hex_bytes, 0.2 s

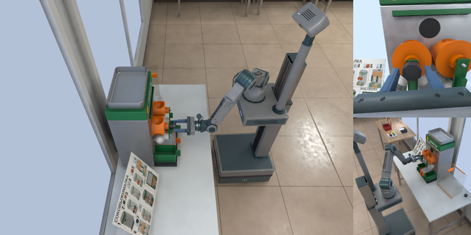R -22 1228 993, -100 0 1, 1 -6 100, 56. Base. Camera 1547, -1 76 65, 100 1 0

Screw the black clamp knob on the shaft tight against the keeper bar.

8047F880080A7FF2AF7D9800800800
